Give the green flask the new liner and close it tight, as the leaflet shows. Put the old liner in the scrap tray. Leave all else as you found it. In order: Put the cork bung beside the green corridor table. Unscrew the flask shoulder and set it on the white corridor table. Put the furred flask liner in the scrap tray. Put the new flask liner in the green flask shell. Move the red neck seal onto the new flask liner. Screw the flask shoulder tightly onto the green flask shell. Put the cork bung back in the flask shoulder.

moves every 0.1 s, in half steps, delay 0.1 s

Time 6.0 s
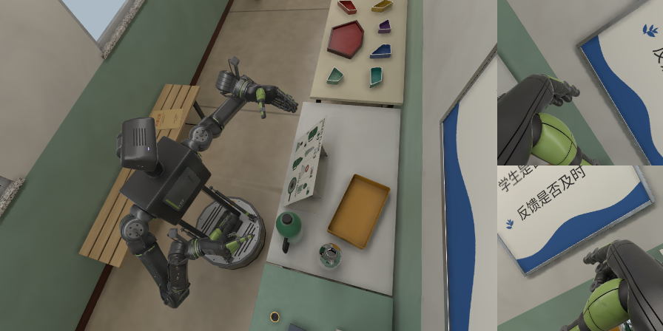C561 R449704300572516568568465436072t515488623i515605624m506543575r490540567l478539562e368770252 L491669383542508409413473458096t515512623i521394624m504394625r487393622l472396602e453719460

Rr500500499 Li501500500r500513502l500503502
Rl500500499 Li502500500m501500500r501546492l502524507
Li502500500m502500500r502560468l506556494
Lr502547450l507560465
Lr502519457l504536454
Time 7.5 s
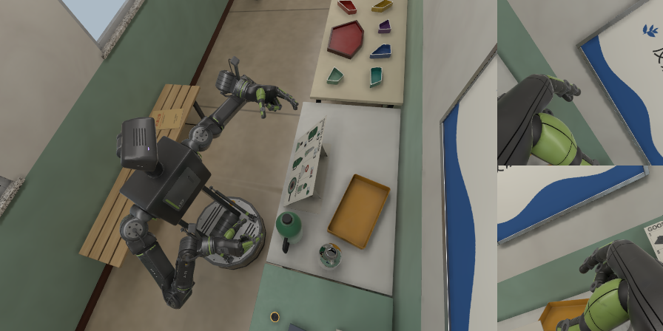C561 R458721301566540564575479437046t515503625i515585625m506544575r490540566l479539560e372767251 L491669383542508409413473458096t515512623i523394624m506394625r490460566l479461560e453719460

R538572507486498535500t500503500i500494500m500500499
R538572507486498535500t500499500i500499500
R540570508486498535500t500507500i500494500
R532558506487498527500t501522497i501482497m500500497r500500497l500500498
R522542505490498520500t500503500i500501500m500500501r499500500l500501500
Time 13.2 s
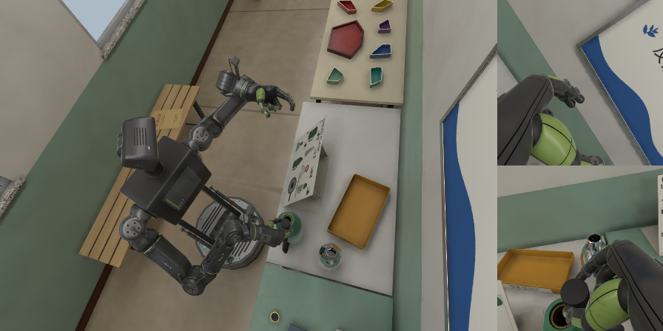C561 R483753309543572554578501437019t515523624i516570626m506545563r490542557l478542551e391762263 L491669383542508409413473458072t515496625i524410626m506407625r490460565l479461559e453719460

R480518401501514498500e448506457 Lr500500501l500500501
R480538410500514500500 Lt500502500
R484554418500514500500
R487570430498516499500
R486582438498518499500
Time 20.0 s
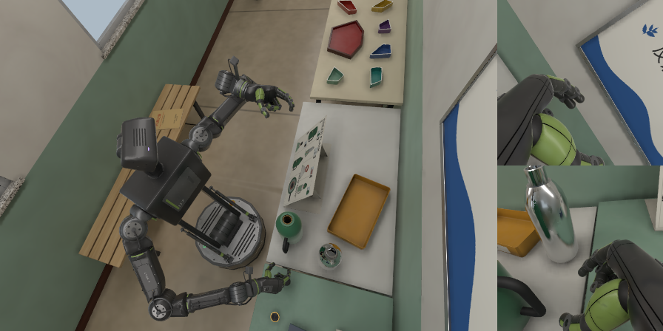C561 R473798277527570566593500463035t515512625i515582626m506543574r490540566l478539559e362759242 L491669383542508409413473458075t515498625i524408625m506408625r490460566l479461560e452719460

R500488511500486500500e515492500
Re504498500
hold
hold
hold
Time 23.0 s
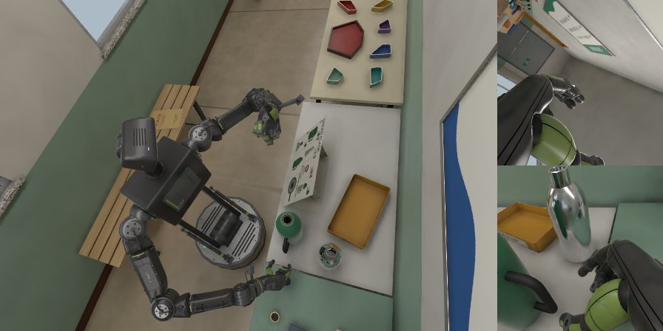C561 R474796280519570569596500473035t515512625i515582626m506543574r490540566l478539559e365758242 L487640355494406468492468594075t515498625i524408625m506408625r490460566l479461560e464725448

L608524494479498573500
L600540487486496572500e511500483
L589556478493496571500e512500481
L583578467501498576500e513500479
L566590460509502573500e512498481
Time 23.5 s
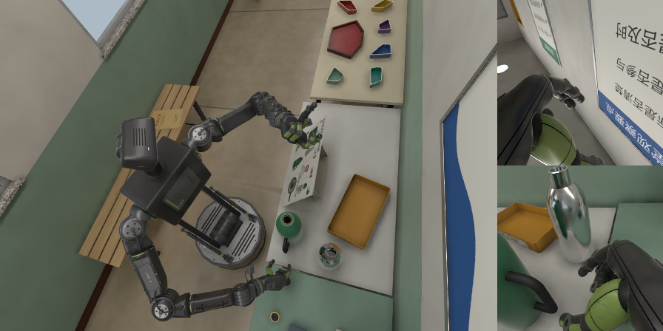C561 R474796280519570569596500473035t515512625i515582626m506543574r490540566l478539559e365757242 L518652352556420481506481598075t515498625i524408625m506408625r490460566l479461560e467726443

L547598454515504569500e515496480
L532612448522506567500e515492480
L517622442529508568500e517494470
L504630437533510567500
L494646431542516567500
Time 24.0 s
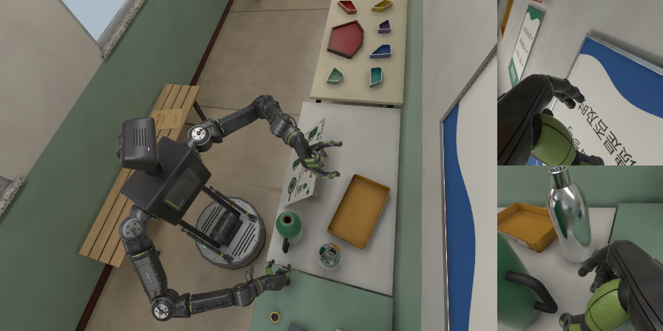C561 R474796280519570569596500473035t515512625i515582626m506543574r490540566l478539559e365758242 L530684337591474467526471592075t515498625i524408625m506408625r490460566l479461560e471725437

L480650432547520565500
L464646436552522564500e527482438
L449642440557526562500e527476429
L438626451558530558500e525476417
L429606462556532553500e521472416
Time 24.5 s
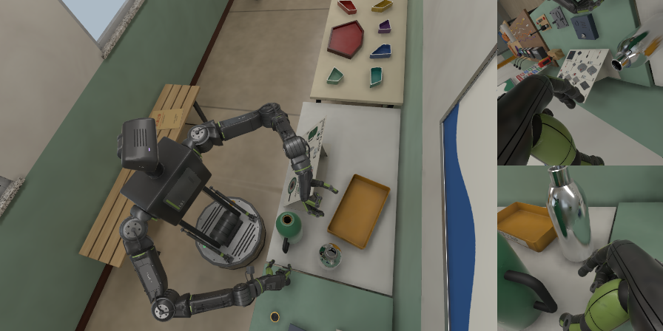C561 R474796280519570569596500473035t515512625i515582626m506543574r490540566l478539559e365758242 L521728320576547455564458564075t515498625i524408625m506408625r490460566l479461560e477722422

Re502502501 L427586477554532548500e513470419
Re502502501 L429562488549532544500e509468419
L434538497545530538500e504466422
L439522506540528534500e500468431
L447508509535526531500e496470436
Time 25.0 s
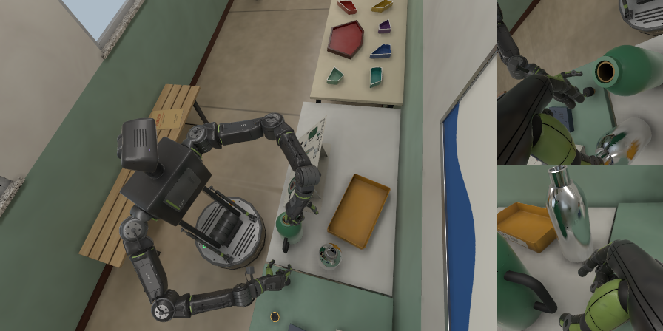C561 R474797280519570569596500473035t515512625i515582626m506543574r490540566l478539559e365758242 L501749316536589472593469522075t515498625i524408625m506408625r490460566l479461560e481714401

L454496507530524527500e493470439
L462490508525522523500e490474444
L467480508520518519500e492474451
L470480509519516516500e489478457
L477480508516514515500e488478461
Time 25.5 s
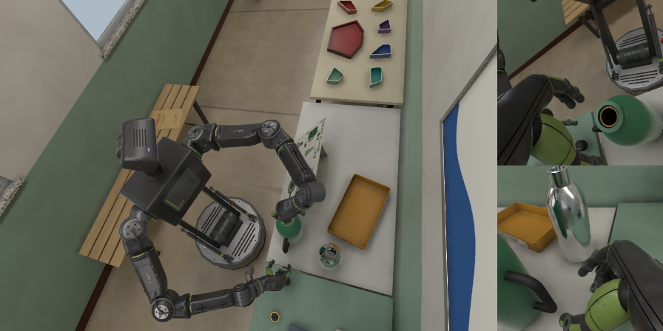C561 R474796280519570569596500473035t515512625i515582626m506543574r490540566l478539559e365758242 L489747319511599491599489496075t515498625i524408625m506408625r490460566l479461560e479706387

L483480506512510513500e489486469
R499496502 L485482505509508510500e492488473
L490486504506508507500
L492490503505504504500
L494494504
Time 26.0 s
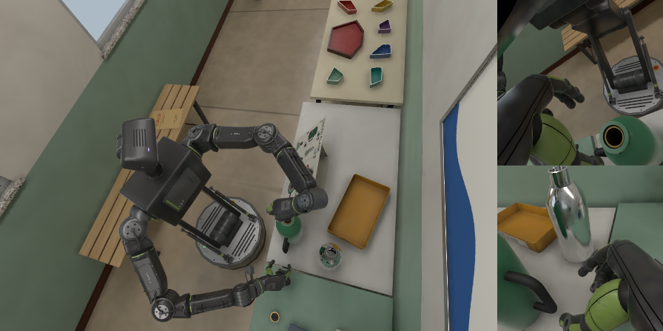C561 R474796280519570569596500473035t515512625i515582626m506543574r490540566l478539559e365757242 L485743321500600499599500487075t515498625i524408625m506408625r490460566l479461560e476701380

hold
hold
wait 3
L500500504
hold
L498498504
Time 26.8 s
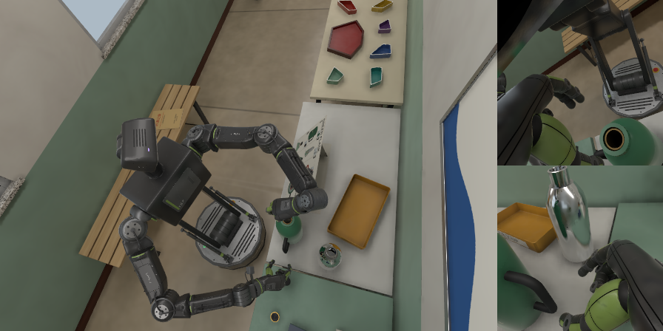C561 R474796280519570569596500473035t515512625i515582626m506543574r490540566l478539559e365758242 L485742321500600500599500487075t515498625i524408625m506408625r490460566l479461560e476701380

hold
hold
R503506519t500505500i500493500 L497514501
R506518537i500491500 L496534500500502500500
R510528554i500495500 L495554502e504522502
R513532559t500504500i500496500 L496566500e504526502
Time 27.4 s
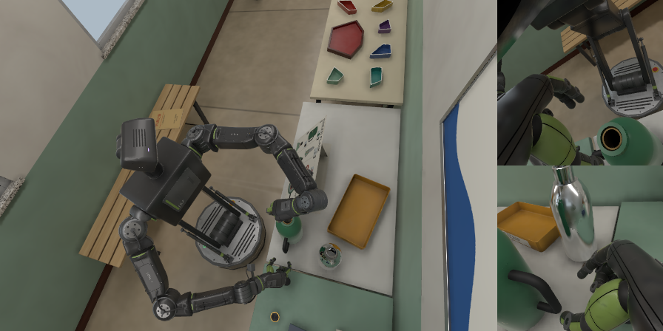C561 R475799284519570569596500473029t515516625i515576626m506543574r490540566l478539559e367759243 L485746321500600500599500486075t515498625i524408625m506408625r490460566l479461560e477703380

R510532554t500504500 L494566500
R509530542t499500500 L494558500498500499500
R506526533t500504499i500495499l501500500 L496550500
R505522526t500502500i500500499 L497542501
R500512515t500502500i500501500 L497534501
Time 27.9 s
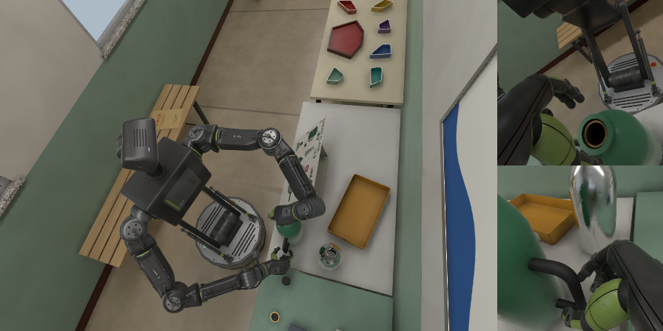C561 R478807296519570569596500473023t515519624i515571626m506543574r490540566l478539559e371764249 L484763321500600500599500486075t515498625i524408625m506408625r490460566l479461560e478711381

L497528501
R497496501 L497516501
hold
hold
hold
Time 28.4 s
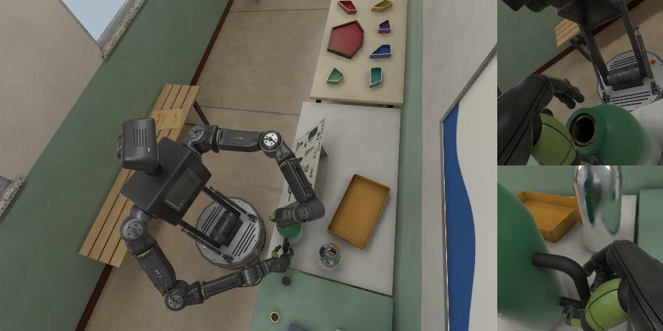C561 R478809298519570569596500473021t515521624i515572626m506543574r490540566l479539559e372765250 L484770321500600500599500486075t515498625i524408625m506408625r490460566l479461560e479715381

hold
hold
R499496502 L497496501
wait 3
R498498504t500512500i500488500 Lt500496500i500505500m500505500
hold
Rt500506500i500493500 Li500505500m500505500
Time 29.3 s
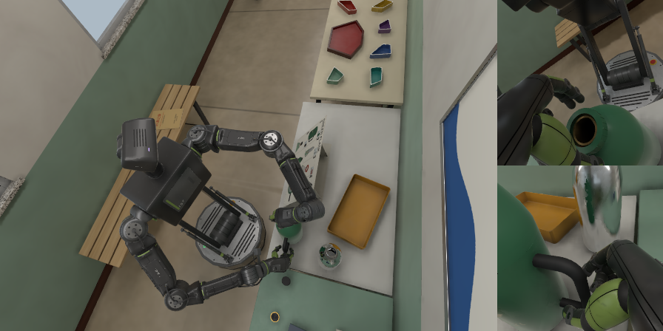C561 R479809298519570569596500473018t515524625i515570626m506543574r490540566l479539559e372765250 L484769321500600500599500486073t515498625i524410625m506409625r490460566l479461560e478714381

Rt500508498i501491497m500500499r500500499 Lt500497500i500505500m500505500
Rt499503500i500497500m500500501r500501500 Lt500496500i500505500m500505500
Rt500507498i501492498m500500499r500500499 Li500505500m500505500
Rt502514495i503485494m500500497r500500497l500500498 Lt500496500i500505500m500505500
Rt500499501i500502501m499500500r500500501l500500501 Lt500496500i500505500m500505500
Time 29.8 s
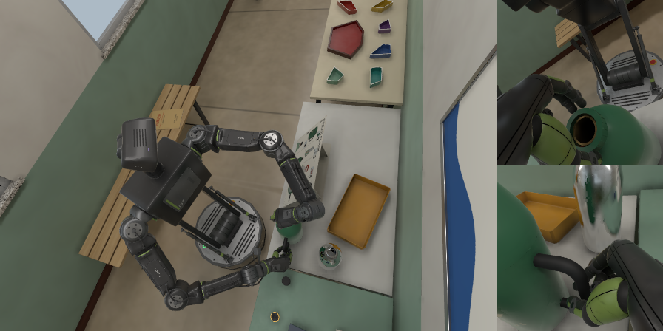C561 R479809298519570569596500473000t515536624i516557625m507543574r490540566l479539559e372765250 L484770321500600500599500486059t515492625i524418625m506418625r490460566l479461560e478714381

Rt499495502i498508503m500500502l500500501 Lt500501500i500505500m500505500
Rt500497501i499505501m500500502r500500502 Li500505500m500505500
Rt500498500i499503500 Lt500499500i500501500m500501500
Rt500499500 Lt501487499i499505499m500505498r500500498l500500498
Lt501474497i499511498m500510497r500500497l501500497
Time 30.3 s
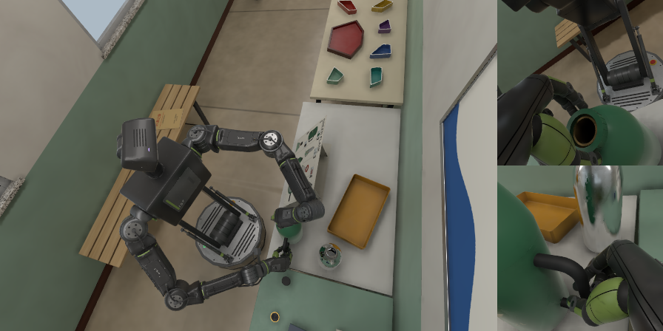C561 R478809298519570569596500473000t515536624i516558625m506543574r490540566l479539560e372765250 L484769321500600500599500486054t515492625i524424626m506423626r490460566l479461560e478714381

Lt502467494i498515497m500515496r500500497
Lt502469494i498515497m500515496r500500497l501499497
Lt502467493i498518496m500518495r500500497
Lr500500497l500500498
Lr500500497l500500498
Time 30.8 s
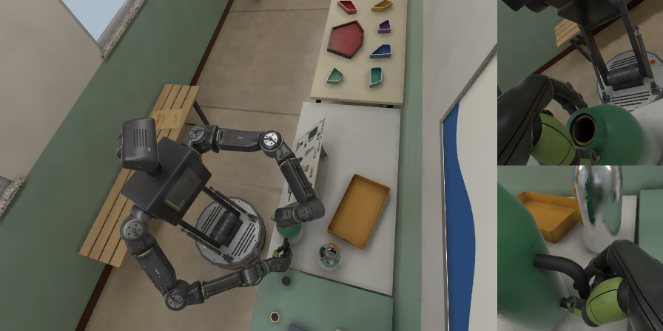C561 R479809298519570569596500473002t515535624i516559625m506543574r490540566l479539560e372765250 L484770321500600500599500486049t515488625i524425625m506424625r490460562l479460556e478714381

hold
L497498501500492500500m499517495r500499497l500499498
L497502501500476500500e504494512
L497502501500450500500
L499502502500418500500t505467493r499499499l500499498
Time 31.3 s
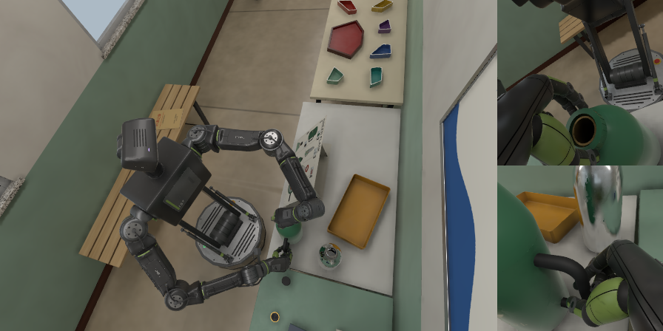C561 R478809298519570569596500473002t515535624i516559625m506543574r490540566l479539560e372766250 L484770321500600500600500494049t513489625i524425625m506424625r490459558l479460553e479714383

L502502501500396500500e508496596
L503502503500388500500t512467493i497515496
Ri500498500 L503502503499390502500t512467493r500499499
L500502504499394502500e489476586
R498498499 L498502504500404500500t504468493i498518497r500499499
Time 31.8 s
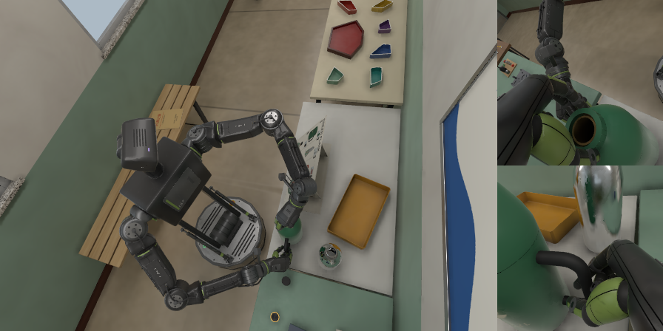C561 R478809298519570569596500473002t515535624i516560625m506543574r490540566l479539560e372766250 L484770320500600500567500574049t516488625i524425625m506424625r490458556l478459551e480712407

Ri500499500 L498502504500418500500e485446537
L497504503500430500500t500468493i499518496
L497504503500436500500
L496504505502440501500
L496504505502442501500e492466488
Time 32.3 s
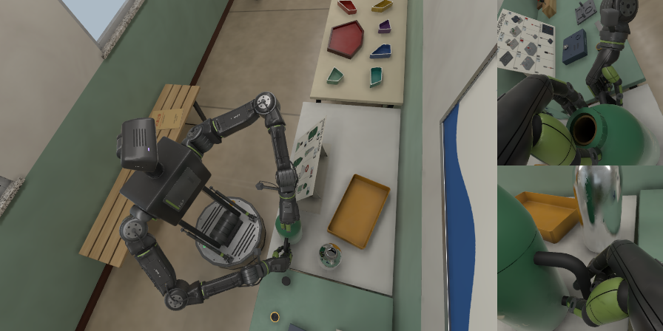C561 R478809298519570569596500473002t515534624i516559626m506543574r490540566l479539560e372765250 L484769320500600500499500600049t517488625i524425625m506424625r490457556l478459551e476698416

L496504505502444501500e500498494
L496504505502442501500e508524497
L498506506502428501500e515544489
L498504504502414501500e518544466
L497504503502404501500
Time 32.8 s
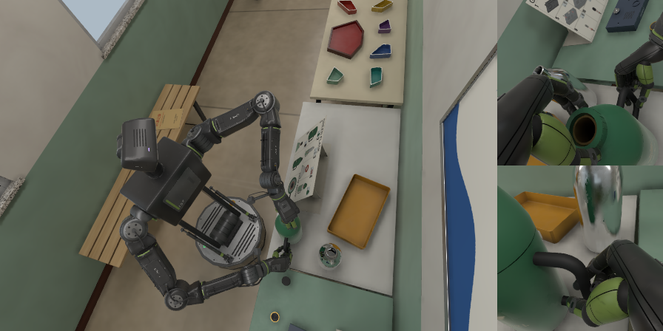C561 R479809298519570569596500473002t515534624i516559626m506543574r490540566l479539560e372766250 L484769320500600500445500583049t516488625i525425625m506424625r490457556l478459551e477698415

L497506503502396501500
L495506502502392501500e505494398
L495506502504392502500e497492391
L495504502504390502500e490494392
L494504504502390501500
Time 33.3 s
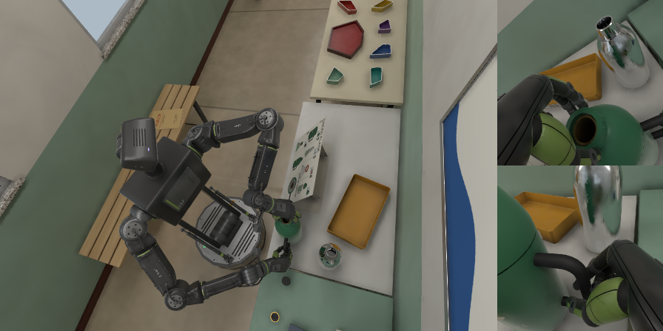C561 R479809298519570569596500473002t515534624i516559626m506543574r490540566l479539560e372765250 L484769320500600499400500502049t516488625i525425625m506424625r490457556l478459551e478699393

L494504504501390503500e480502410
L494506504503392503500e470480414
L495502502501408503500e467468428
Ri500501500 L494498500502436501500t500467493
L496498500500466500500
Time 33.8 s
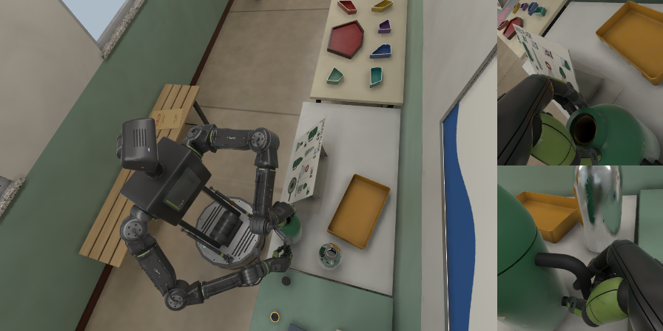C561 R478809298519570569596500473002t515534624i516559626m506543574r490540566l479539560e372765250 L484769321500600500442500419049t516488625i525425625m506424625r490457556l478459551e472695372

L497498503499488502500
L497500503
hold
Lt501469493i498516496m500516495
Lt500485498i499508499m500508498
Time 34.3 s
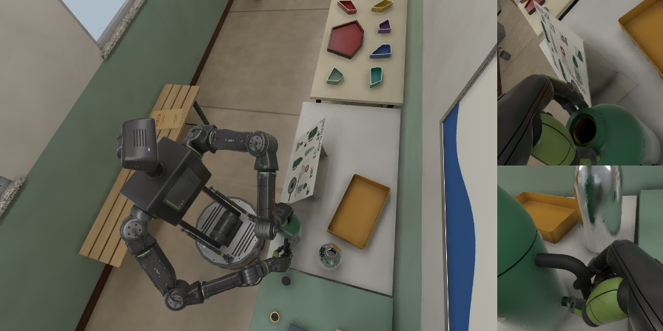C561 R478809298519570569596500473002t515534624i516560626m506543574r490540566l479539560e372765250 L484769321500600500455500411049t515488625i525425625m506424625r490457556l478459551e471695369

Lt500501500i500499500m499500500
Lt500502500i500497500m500498500
Lt500504500i500496500m500496500
Lt500509500i500488500m500488500r500501502l500501501
Lt500509500i499483500m500484500r500501504l500501503
Ri500499500 Lt500505500m500489500r500503505l501502506
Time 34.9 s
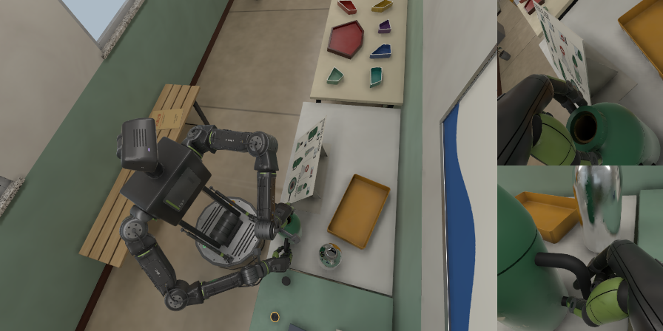C561 R479809298519570569596500473002t515534624i516560626m506543574r490540566l479539560e372765250 L484769321499600500454500411062t515494625i525418625m506418625r490458556l478459551e471696369

Lt500501500i499496500m500496500r500501506
Lt500499500m500501500
Li500503500r500499503l500500502
Lr500500502l500500502
Ri500499499 Li500501500r500500502
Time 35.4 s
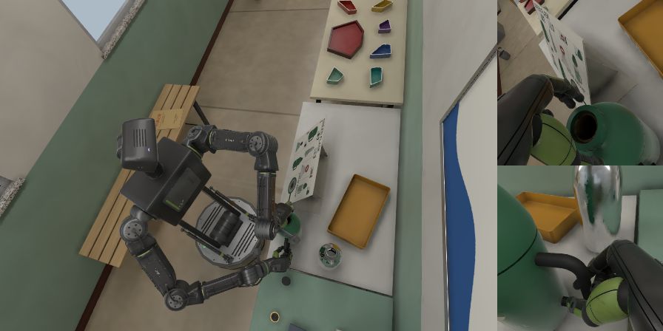C561 R479809298519570569596500473002t515534624i516560626m506543574r490540566l479539560e372765250 L484769321499600500455500411076t515499624i524408625m506408625r490459564l479461558e471696369

Ll500500502
L499498502500508500500
L499498502500524500500
L499498502498554499500e502482520
L499496502499586497500
L497496503501604498500
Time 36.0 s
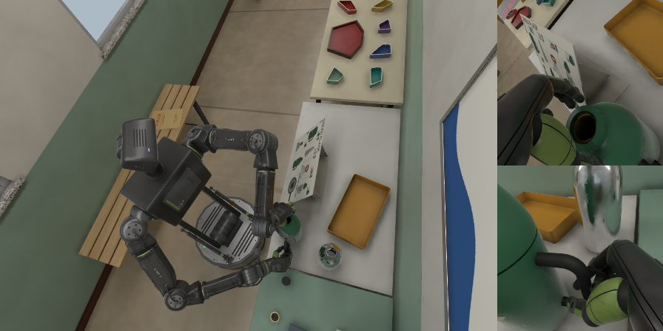C561 R479809298519569569596500473002t515534624i516559625m506543574r490540566l479539560e372765250 L484769321499600500437499422076t515499624i524408625m506408625r490459566l478461560e472694372

L497498503500606500500e512480572
L499498502498606499500
Ri500500501 L499496502498608499500e512494593
L497498501500608500500
L497498501500606500500e506512597
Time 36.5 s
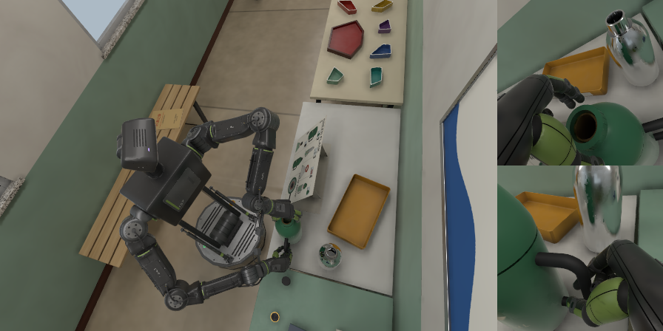C561 R478809298519570569596500473002t515534624i516559625m506543574r490540566l479539560e372765250 L484769321500600500401500512076t515499624i524408625m506408625r490459566l478461560e475689393

L499498502498600499500
L500496500498590499500e494506567
L499498502498580499500e492494542
L500496500497570501500
Ri500499499 L501496498497560501500
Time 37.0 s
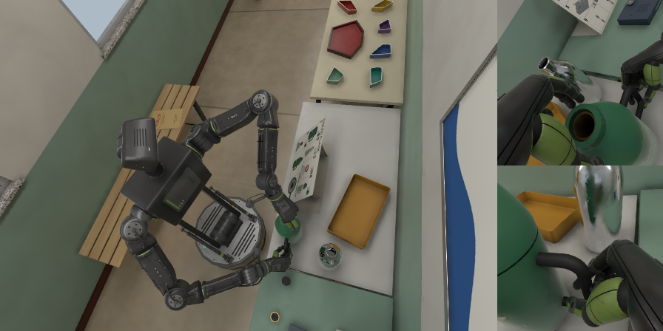C561 R479809298519570569596500473002t515534624i516560626m506543574r490540566l479539560e372765250 L484769321500600501448499585076t515499624i524408625m506408625r490459566l478461560e475690412

L501496498498556499500e508536518
Ri499499499 L500496500501558498500e516566519
L501498503501564498500e519584512
Ri499500500 L499498502500568500500
L497500501500572500500
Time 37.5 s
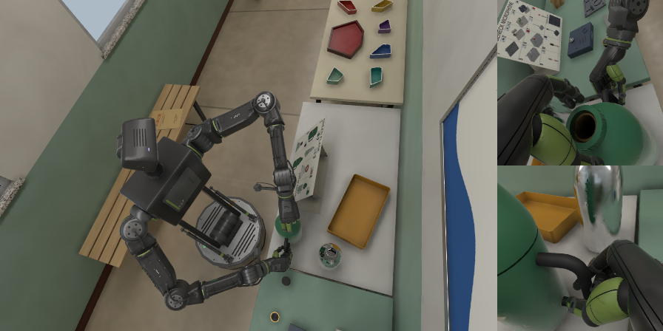C561 R479809298519570569596500473001t515534624i516559625m506543574r490540566l479539560e372765250 L484769321500600501502499600076t515499624i524408625m506408625r490459566l478461560e477702417

L496498498498582499500
Ri499501500 L496498498498594499500
L498498499500602500500
L498498499501606498500e507514397
L496500498501610498500
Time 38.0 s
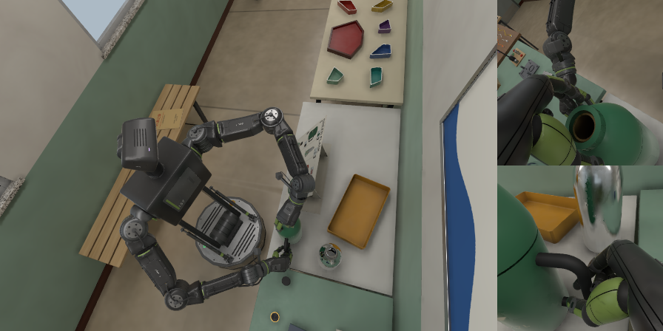C561 R479809298519570569596500473002t515534624i516559625m506543574r490540566l479539560e372766250 L484769321500600500574500567076t515499624i524408625m506408625r490459566l478461560e480714405

Ri500500501 L496498498501608498500
Ri500500501 L496498500501584498500e489498409
Ri500499500 L497498501502556496500
Ri500499499 L499498502502528496500
L499500502501510498500
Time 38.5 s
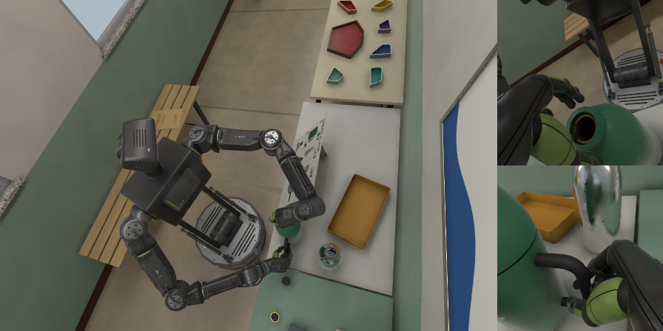C561 R479809298519570569596500473002t515534624i516560626m506543574r490540566l479539560e372765250 L484769321499600499600501491076t515499624i524408625m506408625r490459566l478461560e479715382

hold
hold
L494498500t500497500i500503500m500503500
L491498501t500496500i500505500m500505500
L493498501t500495500i500505500m500505500
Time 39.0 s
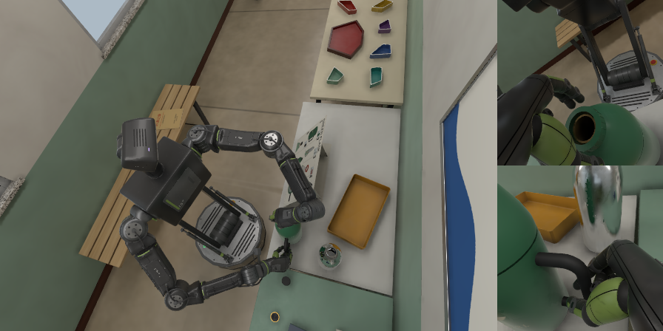C561 R479809298519570569596500473002t515534624i516559625m506543574r490540566l479539560e372765250 L484769321500600500599500486074t515498625i524409625m506409625r490459566l478461560e479715381

Lt500496500i500505500m500505500
Lt500496500i500505500m500505500
Lt500496500i500505500m500505500
Lt500496500i500505500m500505500
Lt500501500i500505500m500505500
